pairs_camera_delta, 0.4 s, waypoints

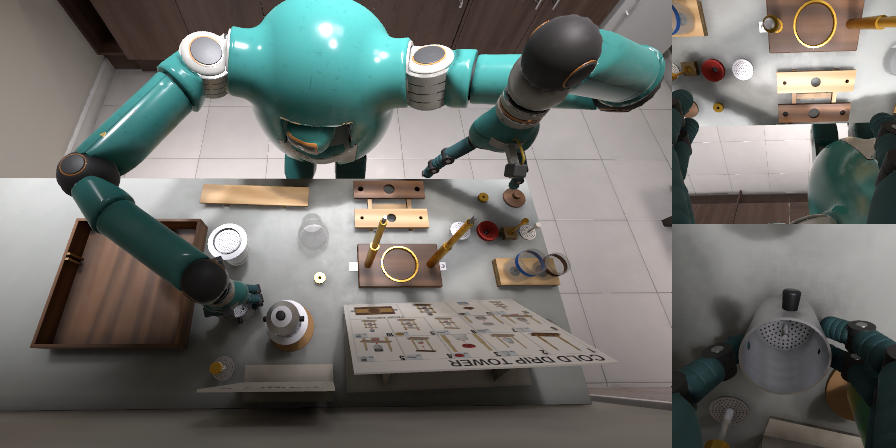R -227 192 753, -3 41 91, 94 -31 17, 52, tips 0 -35 145, 12 34 146, -12 34 146. L 237 -87 562, -2 41 91, -100 -7 1, 126, tips 0 75 145, 12 -74 147, -12 -74 147. Base. Camera 812, 2 -41 -91

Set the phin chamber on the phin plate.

R: position x=+0 y=-8 z=-17 grip=-16 thumb thumb_x=+0 thumb_y=+13 thumb_z=-2 index index_x=+0 index_y=-10 index_z=-1 middle middle_x=+0 middle_y=-10 middle_z=-1
